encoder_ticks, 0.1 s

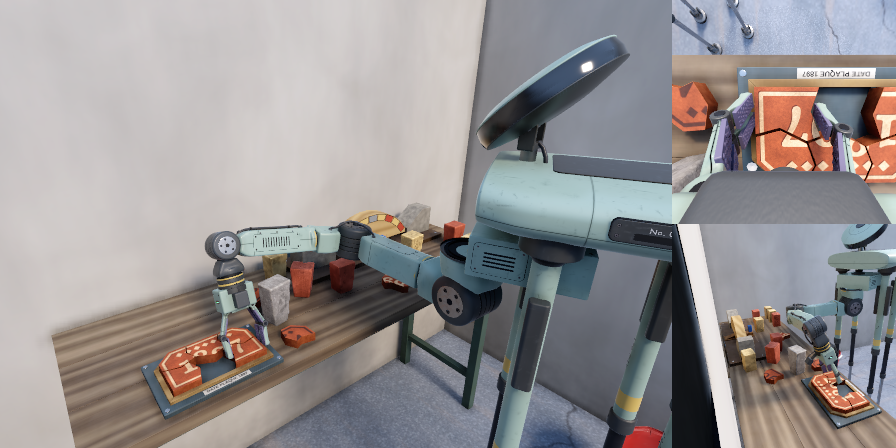R joints 28 90 -81 89 111 -100 -92, 688 187 45, -32 15 -93, 42 91 0, 76. Torso joints 597. Base. Camera 147 793 657, 42 -84 -36, -89 -45 1
2372,3072,1123,3056,3310,911,1004,76,597,0,0,2048

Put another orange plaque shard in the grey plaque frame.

2372,3072,1123,3055,3310,911,1004,89,597,0,0,2048
